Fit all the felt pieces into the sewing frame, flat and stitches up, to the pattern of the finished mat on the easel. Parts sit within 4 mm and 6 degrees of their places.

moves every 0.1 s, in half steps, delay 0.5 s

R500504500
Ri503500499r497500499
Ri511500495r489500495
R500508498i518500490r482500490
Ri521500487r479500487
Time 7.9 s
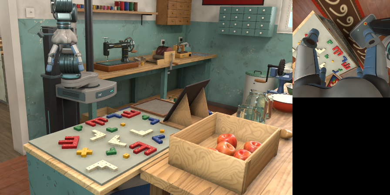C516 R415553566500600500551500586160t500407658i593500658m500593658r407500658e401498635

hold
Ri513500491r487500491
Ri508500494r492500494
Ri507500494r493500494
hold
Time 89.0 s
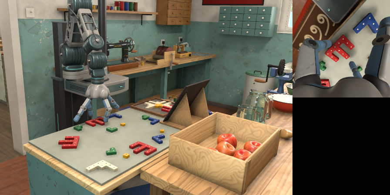C516 R451613565500600500577500436084t500448657i624500638m500551657r376500638e426489599

Rt500505500m500495500
hold
Rt500505500
Rt500505500m500496500
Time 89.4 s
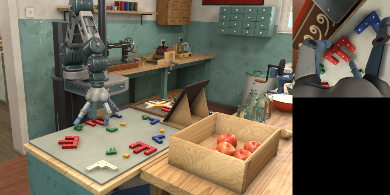C516 R451616565500600500577500436084t500448657i624500638m500551657r376500638e428491596

Rt500505500m500496500
Rt500505500m500496500
Rt500501500m500498500
Rt500504499i496500504m500493499r504500504
Rt500505498i493500506m500490498r507500506
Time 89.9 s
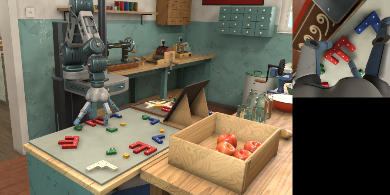C516 R451616565500600500577500436075t500453657i624500638m500547657r376500638e428491596

hold
R500502500t500506499i493500505m500489498r507500505
R500494500i493500505r507500505
R500480500i493500505m500491498r507500505
R500466500i493500505m500492498r507500505
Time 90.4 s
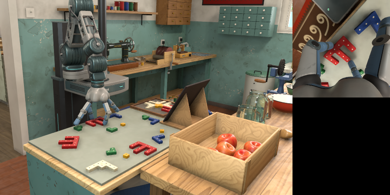C516 R451616565500600500577500436071t500456658i624500639m500546657r376500639e428491596

R500470502i493500505r507500505
R500488502i493500504r507500504
R500502500
hold
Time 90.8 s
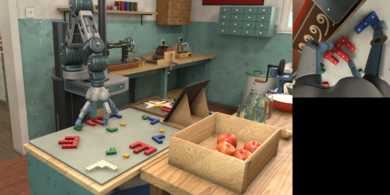C516 R451615565500600500577500436069t500456657i615500645m500544657r385500645e427490597

hold
R517498519
R535488541
R551484562
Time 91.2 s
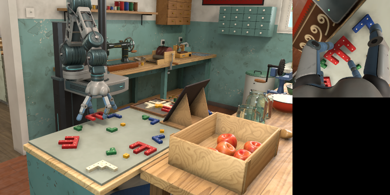C516 R451609565500600500577500436069t500456657i607500651m500545657r393500651e424488602

R561488576e506494536
R568494584e508498532
R567496586e515498527
R570500584t500505499i501500499r499500499e525500521
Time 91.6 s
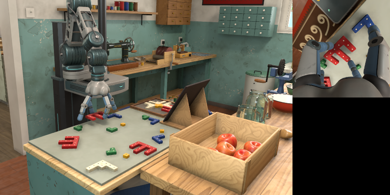C516 R452608566500600500577500436069t500457657i604500652m500545657r396500652e424487602

R570504584
R567506586
R567508586
R570508584
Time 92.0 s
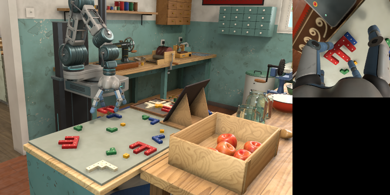C516 R464604581500600499576500436069t500457657i604500652m500545657r396500652e426486610

R570508584
R570510584
R568512584
R568514584
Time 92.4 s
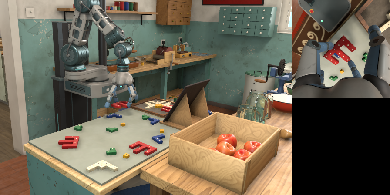C516 R478604599500600499576500436069t500456657i605500652m500545657r395500652e432485614

R566518581
R559524576
R551526564
R538524546
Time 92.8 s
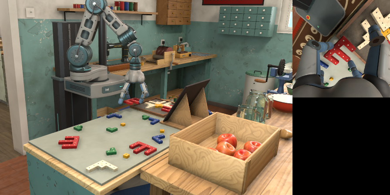C516 R493604616500600499576500435069t500456657i605500651m500545657r395500651e444487617

R525520529
R512512514
hold
hold
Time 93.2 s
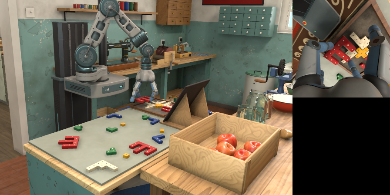C516 R507607633499600499576500436069t500456657i605500651m500545657r395500651e459490622

hold
hold
hold
hold
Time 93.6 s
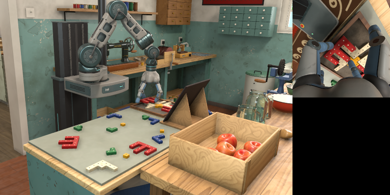C516 R513610640500600500576500436069t500456657i605500651m500545657r395500651e466493626

R498510500
R498514500
R500516500
R500518500
R500516500
R500512500
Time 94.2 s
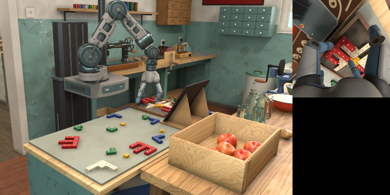C516 R513610640500600500577500436069t500456657i605500651m500545657r395500651e466493626

hold
hold
hold
hold
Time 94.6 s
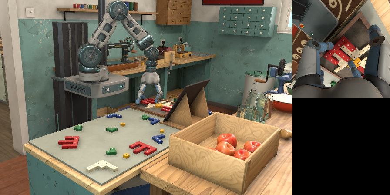C516 R512612640500600500577500436069t500456657i605500651m500545657r395500651e467493626

hold
Rt500502499m500496499
Rt500499500m500499500
Rt500498500m500502500
Rt500496500m500505500
Rt500496500
Rm500504500
Rm500503500
Rm500503500
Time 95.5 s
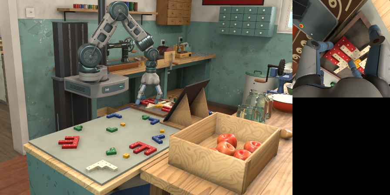C516 R512612640500600500577500436071t500455657i605500651m500545657r395500651e467494626

hold
Rm500502500
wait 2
Rm500500501
hold
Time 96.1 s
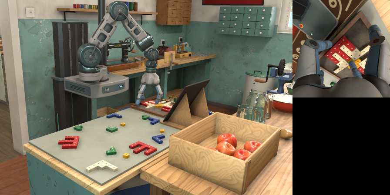C516 R512612640500600500577500436080t500451657i605500651m500550657r395500651e467494626

Rm500499500
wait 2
R500498500
R499488494t500493500i505500497m500506500r495500497e483498495
R498488467t500488500i510500494m500511500r490500494
R496496436i511500493r489500493
R495502407i510500493r490500493
R493504393i509500493r491500493
R491502386i507500494r493500494
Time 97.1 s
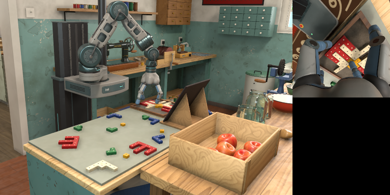C516 R512611640500600500577500436081t500451657i605500651m500550657r395500651e467493626

R491504384i505500496r495500496
R491504386i504500497r496500497
R491504386
R491504386
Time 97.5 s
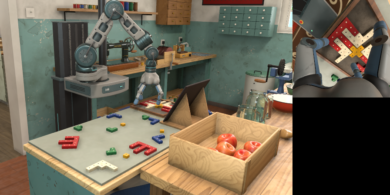C516 R511609626500600500577500436102t500439657i616500644m500561657r384500644e463492621

R491504386
R491504386e492518454
R493502387e492522454
R493502387
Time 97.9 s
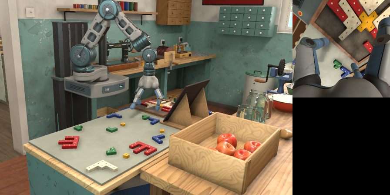C516 R509609602500600500577500436103t500439657i623500639m500561657r377500639e460493611

R493502387
R495504387
R495504387
R497506387
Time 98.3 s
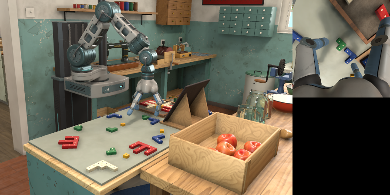C516 R507608578500600500577500436103t500439657i624500638m500561657r376500638e458495601

R497508387
R497508387
R499510386
R501512386
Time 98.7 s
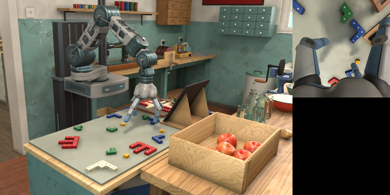C516 R506608555500600501577500436103t500439657i624500638m500561657r376500638e458500590

R502514389
R503514399
R502512413
R502512435
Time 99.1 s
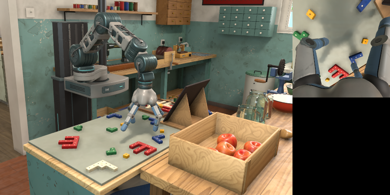C516 R505608531500600501577501436103t500439657i624500638m500561657r376500638e461508578

R502510458
R502508480
hold
hold
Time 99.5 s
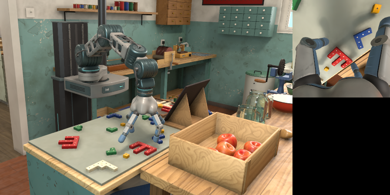C516 R505609509500600501577501436103t500439657i624500638m500561657r376500638e466520566

hold
hold
R500520498500498500500
R500534498
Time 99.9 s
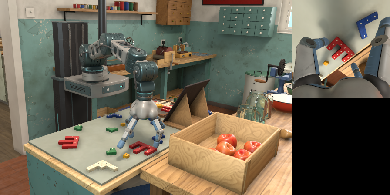C516 R505610501500600500577500436103t500439657i624500638m500561657r376500638e468528561

R500538498e499522496
R500530500
R498518500
hold
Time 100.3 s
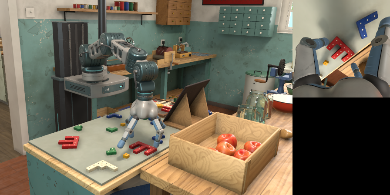C516 R505610501500600500577500436103t500439657i624500638m500561657r376500638e468528561

R500506500
Rt500505500m500495500
hold
Rt500505500m500495500
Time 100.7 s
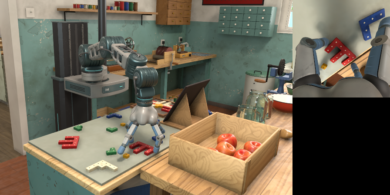C516 R505616501500600500577500436103t500439657i624500638m500561657r376500638e469532560

Rt500505500m500495500
R500506500t500505500m500495500
Rt500505500m500495500
Rt500502500m500497500
Rt500504499i498500502m500492499r502500502
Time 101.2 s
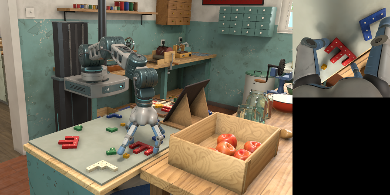C516 R505616501500600500577500436097t500442657i624500638m500558657r376500638e469532560

Rt500506499i493500506m500489499r507500506
R500498500i493500506
R500488500i493500506m500491499r507500506
R500472500i493500505r507500505
R500466502i494500505r507500505
R500476500r504500503
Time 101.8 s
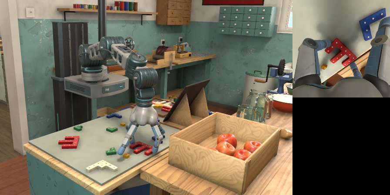C516 R505616501500600500577500436090t500446658i624500638m500555657r376500638e469532560

Ri496500503r505500503
R500504500i499500500
Ri502500499
Ri501500499r504500502
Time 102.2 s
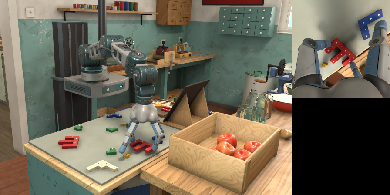C516 R505612501500600500577500436088t500447657i616500645m500554657r384500645e468530560

R499504514i498500501
R501502541i498500501
R499498571i497500502
R500496596i496500502
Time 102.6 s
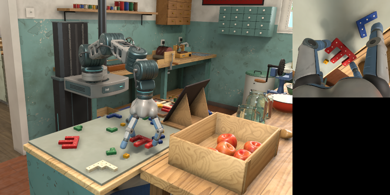C516 R505609501500600500577500436088t500447657i611500649m500554657r391500650e468529561

R502496608e473436558
R503498613
R505498613
R507498613
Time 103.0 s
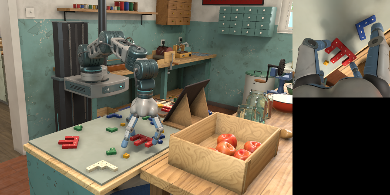C516 R505608504500600500577500436088t500447657i610500649m500554657r394500651e467525563

R509500614
R512502612
R516502611
R520504612
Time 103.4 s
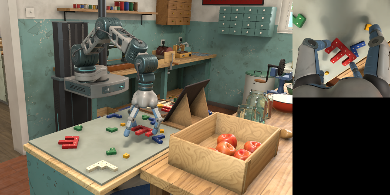C516 R505607525500600499577499436088t500447657i606500651m500554657r394500651e462511575

R522504612e501482549
R526506611e503488547
R529506609
R531510607
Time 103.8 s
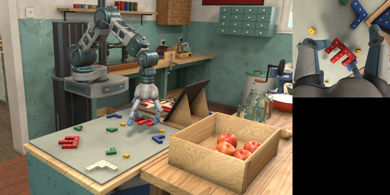C516 R507605549500600499577499436088t500447657i606500651m500554657r394500651e460502587

R535510608
R535510606
R537512607
R539512605
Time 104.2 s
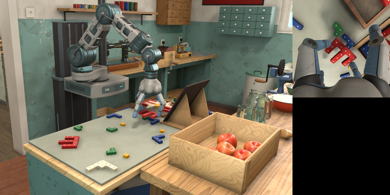C516 R512605572500600499577499436088t500447657i606500651m500554657r394500651e460497598

R539512605
R539514605
R537514605500498500500e536514545
R537514607e534518547
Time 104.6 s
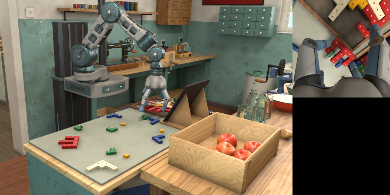C516 R519606595500600499577500436088t500447657i606500651m500554657r394500651e465495607

R536514600
R532514589
R525512572
R517510550
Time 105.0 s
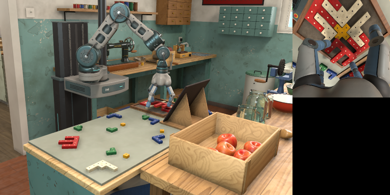C516 R527607617500600500577500436088t500447657i606500651m500554657r394500651e473496616

R509508528
R504506511
hold
hold
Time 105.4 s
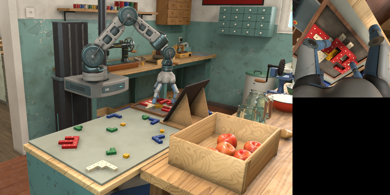C516 R535609637499600499578500437088t500447657i606500651m500554657r394500651e480499625

hold
hold
hold
R500506500
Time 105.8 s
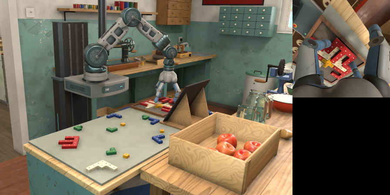C516 R537610645500600499577500437088t500447657i606500651m500554657r394500651e483500629

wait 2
R500510500
R500514500
R500520500
R500522500
R500522500
R500518500
R500512500
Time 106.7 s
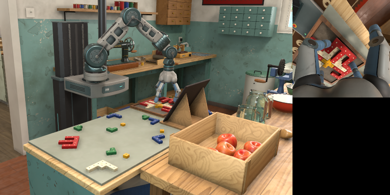C516 R537610645500600500578500437088t500447657i606500651m500554657r394500651e483500629

R500508500
hold
hold
hold
